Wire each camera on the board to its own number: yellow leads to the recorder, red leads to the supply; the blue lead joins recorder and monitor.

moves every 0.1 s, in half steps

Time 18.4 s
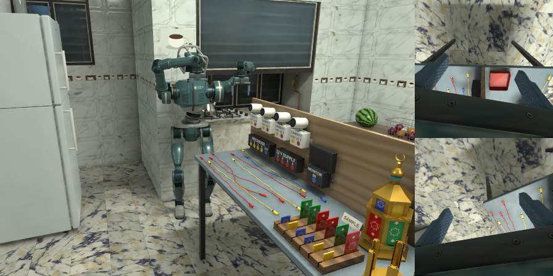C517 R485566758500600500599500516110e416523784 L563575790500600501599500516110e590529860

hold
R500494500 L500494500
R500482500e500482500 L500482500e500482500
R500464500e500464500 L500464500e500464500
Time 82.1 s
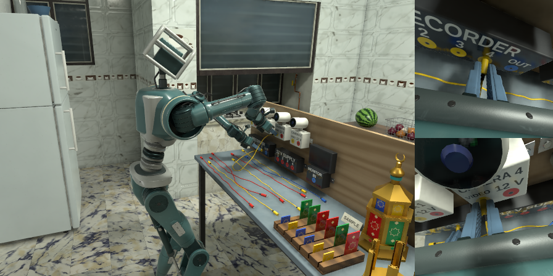C517 R598610649569562539536517408011e552544562 L583646686578560518535483408011e486568701

R516496501 L513494507502498498500
R510498502500502498500 L507498506
R508498502 L505498503500498498500
hold
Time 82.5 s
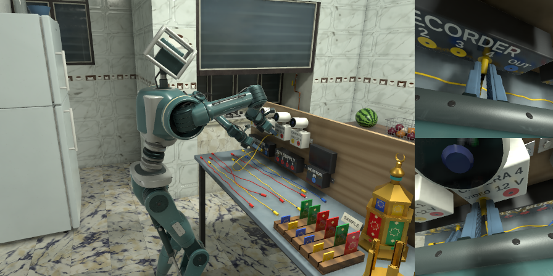C517 R598610649569562538535517408011e552543561 L583646686577561519536483408011e486568701

hold
R508500502500500498516 L507498506500500498516
Le505496497
hold
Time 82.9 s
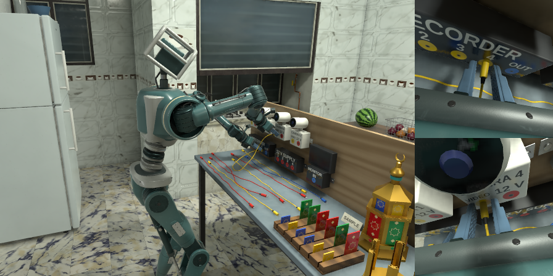C517 R599610650569561538536517408027e552543562 L584646687578560519536483408027e486568701

R500498500
R498494500 L497498497
R487490495 L487492495
R472482486500502500500 L473480492502496500500
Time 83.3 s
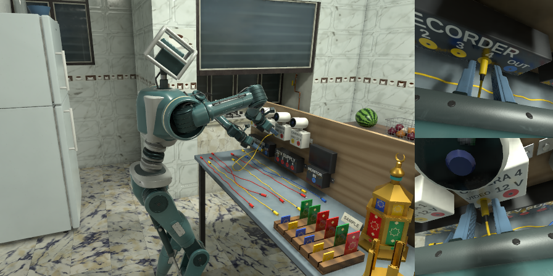C517 R597609649569561538535517408027e552543561 L582644686578560519536483408027e486567701

R446468466500510500500 L450470487502482500500
R424464444498518500500 L434468483502468502500
R417476420496530499500e489454485 L438482493503456503500
R423496403494542499500e489464495 L454500502505448503497
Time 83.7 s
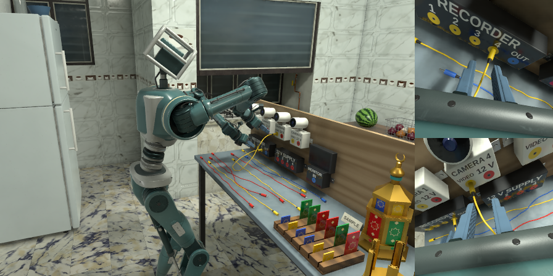C517 R582602635575561525520515403027e550534556 L570639684569560540558486420027e484563703

R451524389492550498500e496488499 L463514508503446503500
R480546379492552500500e505512495 L466518513503446505500
R505560376494554501500e513526487 L468516517503444505500
R522568382493552503500e518538482 L465518521503444505500
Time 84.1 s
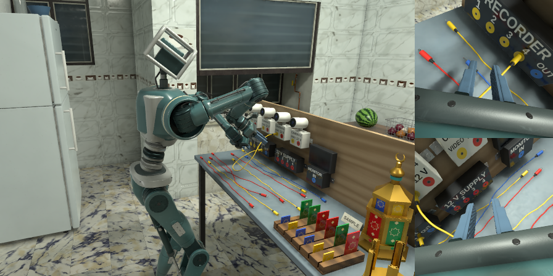C517 R579612610579561493483511402027e551535554 L562643687545561565586490450024e491568696

R533572388493548503500e519542480 L466518523503446505500
R542574394493546503500e521554472 L468518526503446505500
R550576404493546503500e521574470 L468518524501446506500
R556578412495546503500e519588471 L470518524501446506500
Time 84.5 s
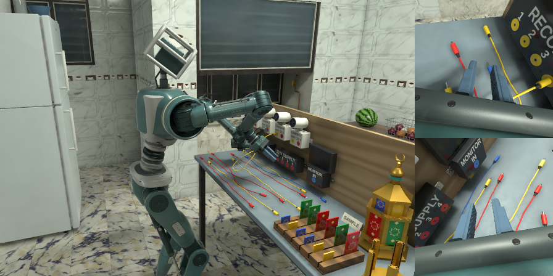C517 R588628589570562464450506413027e555547549 L555647692513561578599494488024e496574689

R563580426495546503500 L473516523501446506500
R571582438495548503500 L475516519499446504497
R571578456497544503500 L478514516499452504500
R567568474497538503500e490584535 L482512515499456504500
